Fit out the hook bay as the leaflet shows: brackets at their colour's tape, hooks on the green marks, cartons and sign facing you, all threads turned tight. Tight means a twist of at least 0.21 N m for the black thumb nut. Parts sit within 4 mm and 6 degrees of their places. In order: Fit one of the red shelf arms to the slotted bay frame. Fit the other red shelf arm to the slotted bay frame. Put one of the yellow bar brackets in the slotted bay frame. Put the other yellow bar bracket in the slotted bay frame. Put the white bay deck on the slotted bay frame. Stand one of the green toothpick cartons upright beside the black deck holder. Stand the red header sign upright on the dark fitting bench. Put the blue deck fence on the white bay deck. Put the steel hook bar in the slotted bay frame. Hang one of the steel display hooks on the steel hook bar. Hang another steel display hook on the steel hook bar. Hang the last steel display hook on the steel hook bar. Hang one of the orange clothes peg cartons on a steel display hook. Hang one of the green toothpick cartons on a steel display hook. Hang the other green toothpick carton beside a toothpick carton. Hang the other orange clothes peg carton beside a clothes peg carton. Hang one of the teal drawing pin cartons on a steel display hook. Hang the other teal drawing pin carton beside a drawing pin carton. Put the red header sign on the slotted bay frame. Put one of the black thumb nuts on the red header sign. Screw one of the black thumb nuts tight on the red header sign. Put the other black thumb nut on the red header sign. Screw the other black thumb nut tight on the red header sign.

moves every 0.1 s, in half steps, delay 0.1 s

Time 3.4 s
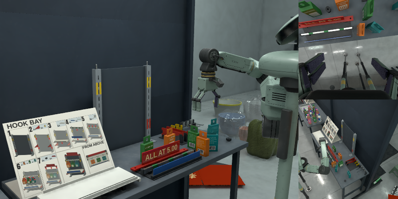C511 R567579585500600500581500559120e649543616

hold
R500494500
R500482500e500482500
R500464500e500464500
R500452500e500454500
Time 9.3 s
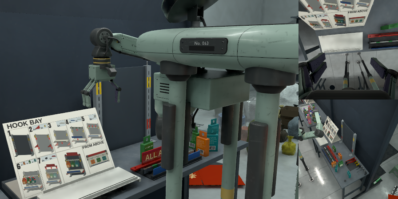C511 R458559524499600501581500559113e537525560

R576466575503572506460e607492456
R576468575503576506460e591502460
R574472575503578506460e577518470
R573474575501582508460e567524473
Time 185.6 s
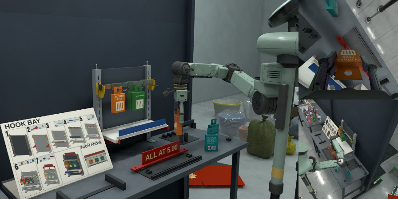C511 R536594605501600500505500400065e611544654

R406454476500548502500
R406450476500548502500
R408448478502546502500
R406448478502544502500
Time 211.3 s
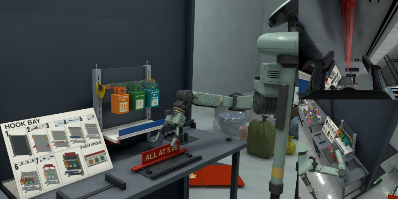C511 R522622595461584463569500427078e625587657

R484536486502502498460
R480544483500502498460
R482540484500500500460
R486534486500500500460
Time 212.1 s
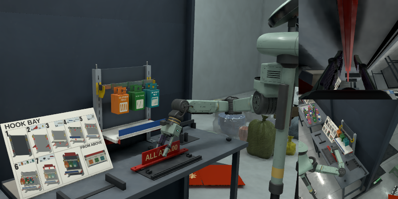C511 R516634590462585464568499427027e619592655

hold
R500500500500500500478
hold
hold
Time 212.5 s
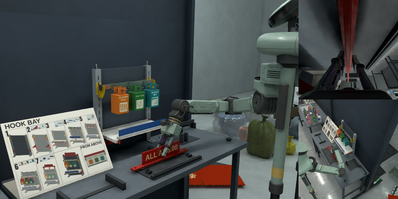C511 R516634590462585464568499427019e619592655

hold
hold
hold
hold
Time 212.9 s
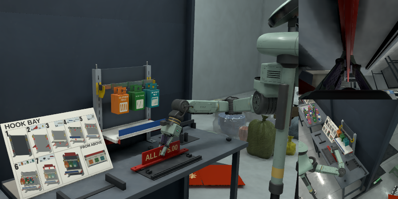C511 R516634590462585464568499427004e619592655

hold
R500474500
R500444500
R497418496
R497402494
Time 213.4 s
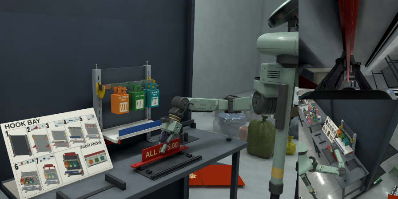C511 R516628591462585464568499427004e618589656

R497396492500500500500e481450507
R497396494e478450503
R497398492e480448503
R497398492e478444499
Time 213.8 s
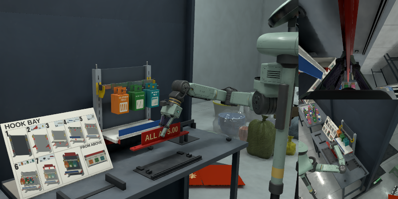C511 R516610589462585464568500427004e614578657

R497394492
R497398494
R495396495
R497398492
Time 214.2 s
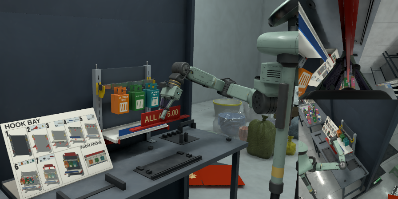C511 R515587588462585464568499427004e609565657

R497396492
R497396492
R497400494
R497400494
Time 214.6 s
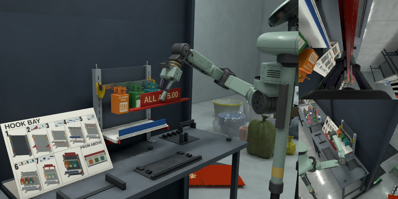C511 R515562586462585464568499427004e604551654

R497398494
R497406492
R497428494
R497452496e486478484
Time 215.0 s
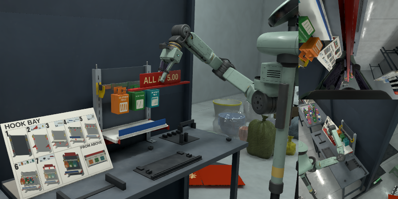C511 R514541585462585464568499427004e600538649

R498478500
R500492500
R500498500
hold
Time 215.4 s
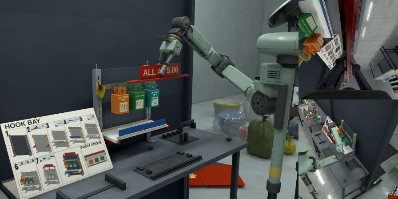C511 R514535585462585464568499427004e599535647

B501500500
B509498500
B522494499
B538490499
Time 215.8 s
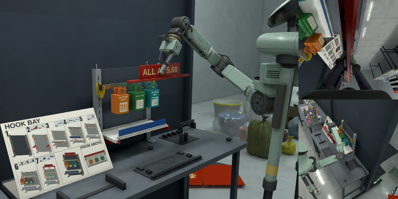C511 R514534585462585464568500427004e598535648

B548487499
B553485499
B552485498
B545487498
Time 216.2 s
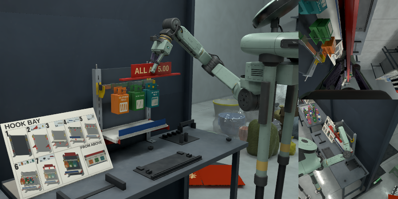C511 R504535603462585464568499427004e589535665

B531491499
B514496500
hold
hold
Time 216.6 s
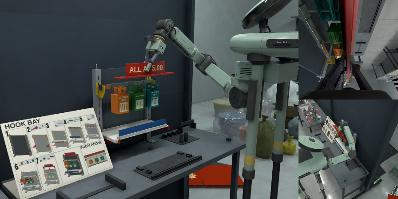C511 R497535618462585464568499426004e583536679

hold
hold
hold
hold
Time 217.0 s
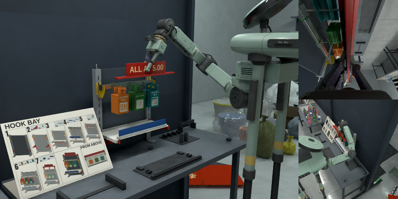C511 R498535617462585464568499426004e583535678

R491470507
R478442517
R458432532
R438436547500500502500
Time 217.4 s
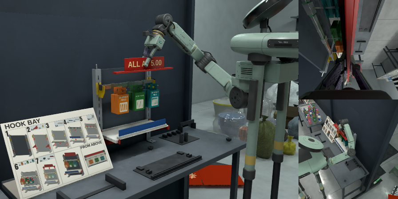C511 R496529619462585464568499426004e581532676

R425456560
R420476567500500502500
R419488571
R422494569503500504500
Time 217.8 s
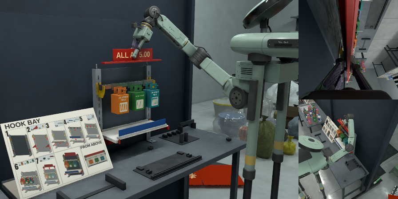C511 R481519631462585463568499427004e571526667

R437498557
R459502538
R480502519
hold
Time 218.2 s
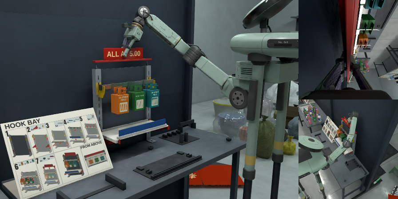C511 R468518642462585463569500427004e561523657

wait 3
R500500500
hold
hold
R500506498
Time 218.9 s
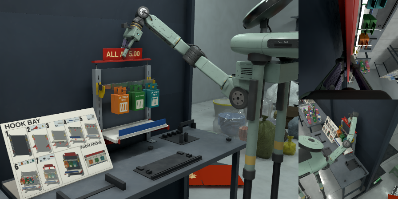C511 R467518643461585464568501427004e561523657

R499512496500498500500
R503512496
R506506497
R500502498
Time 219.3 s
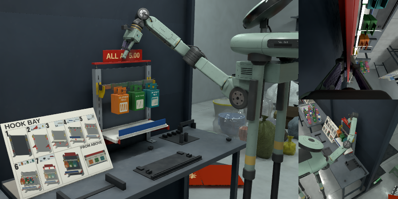C511 R467521642461585464569501428004e561524659

R496500499
R494500503
R495500507
R501500504
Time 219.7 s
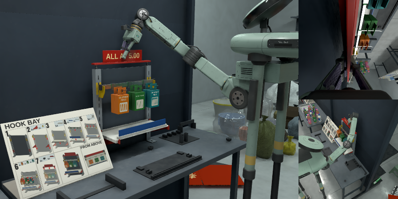C511 R466521643462585463569500428004e561524658

R502502502
R502504500
R500504498
R500510498
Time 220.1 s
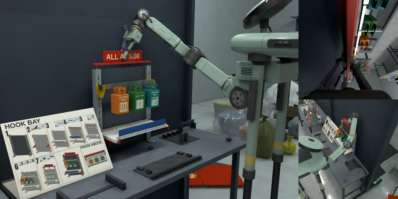C511 R467522643461585464569501428004e562525659

R502518500
R500514500
R500504500
hold
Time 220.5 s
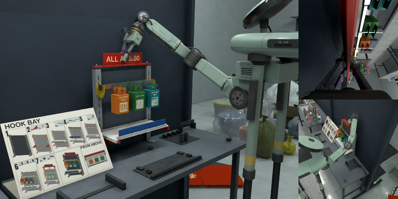C511 R466524643461585464569500428004e562527661

hold
hold
hold
R502498500
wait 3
R500506500
R500512500
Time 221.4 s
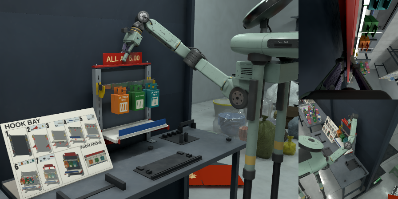C511 R467524643461585464569501428004e562527661

R500512502
R500508502
R500506500
hold
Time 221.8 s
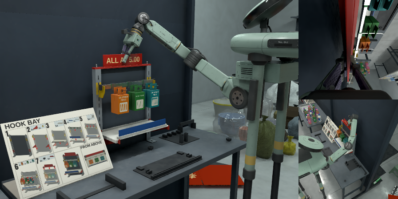C511 R467526643461585464569501428004e563528663

hold
R500506500500500500516
hold
hold
hold
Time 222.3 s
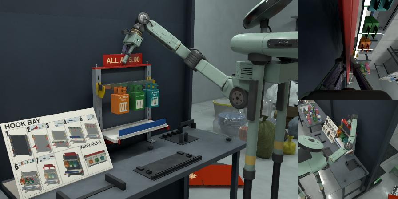C511 R467527642461585464569501428010e563528663

hold
hold
hold
hold
R507470505489500510522
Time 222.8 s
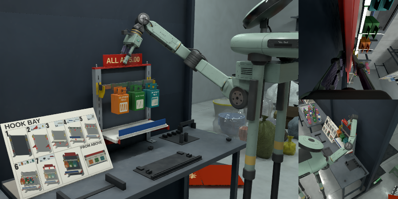C511 R467527643461585464569501428022e563529663

R516438512480500519500
R531414520477500523500
R543412521479500523500
R566434524488498514500
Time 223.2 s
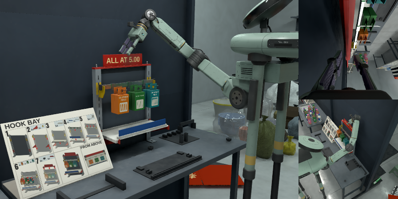C511 R470516645452575455569500427035e568528666

R588464527499494504500
R600498525504492499500
R602524521508490497500
R602544521507488495500e567548548
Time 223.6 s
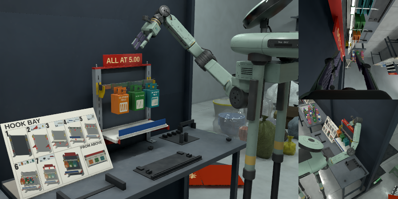C511 R487507650449571451571502430044e580529674

R601554519507486495500
R595560518509484495500
R595564516509482495500e581538532
R592568512509482495500e598528525
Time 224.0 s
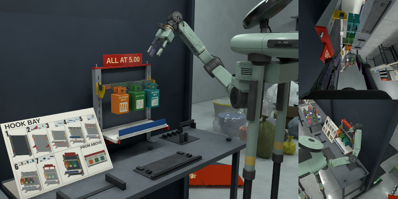C511 R511519654455575451578506438044e595540684

R588570510509482495500e595526518
R586576511509480495500e592528512
R584576509509480495500e586532507
R584580509509480493500e587528501
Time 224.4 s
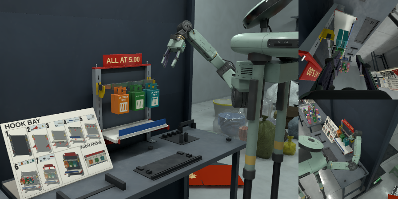C511 R527531656462579452584508447044e616546688

R580580510507480493500e582526495
R580582510507480493500e584526491
R578582510507480495500e583522485
R576582510507478495500e584514479
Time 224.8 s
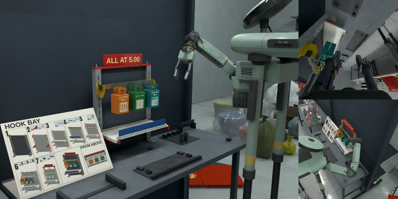C511 R547551658473583452592508461044e635552688

R574582512507478495500e581506473
R575580514507480495500e579506469
R575580514505480495500e576506466
R577582516505480493500e574502462
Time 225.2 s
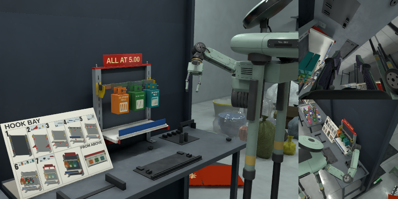C511 R563569661482586453597507476044e653555682

R575582516505480493500e569500461
R573580517505482495500e559496460
R573582519505482495500e559488456
R575580520503482496500e553492457
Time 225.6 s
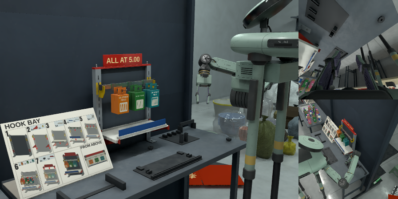C511 R579587665491588454599505490044e668556674

R575578520503482496500e545496460
R573578521503484496500e539500462
R571580521503484496500e538506465
R573582521501484496500e534500465
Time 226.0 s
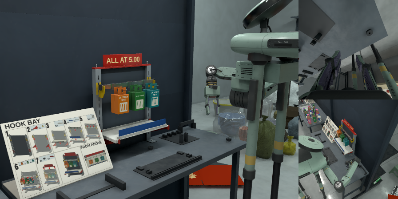C511 R595604669500589455600502503044e679555665

R573578521502486498500e530500466
R571576521502490498500
R567574519502494498500
R552560515
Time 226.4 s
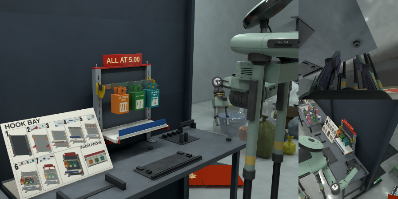C511 R611621673505589455599501512044e686558657

R534542510
R517520504
hold
hold
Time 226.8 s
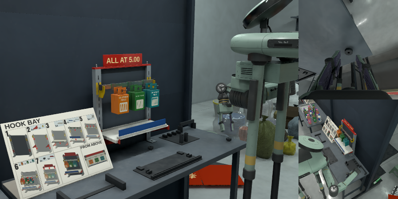C511 R617629675506589456599500513044e689563653

hold
hold
R499510496502488500500
R499520490502478500500
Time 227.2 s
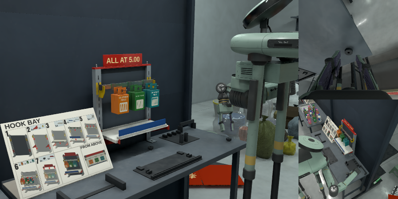C511 R617629675506590456599500513044e689563653

R500532484500474500500
R502540482500476500500
R504540481500486500500
R504534483500494500500
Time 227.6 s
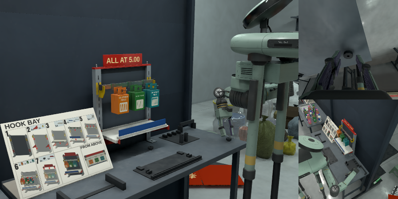C511 R617635672513590458596500529044e688565655

R503520492
hold
R502500500
hold
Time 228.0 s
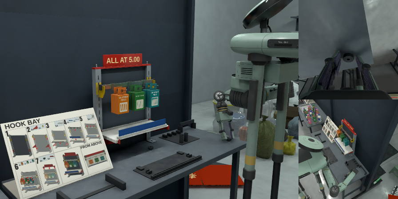C511 R618640670514590458595500532044e688568655

R500500500500500500476
hold
hold
hold
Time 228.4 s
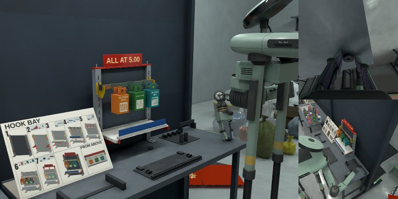C511 R618640670514590458595500532033e688568655

hold
hold
hold
hold
R500472500
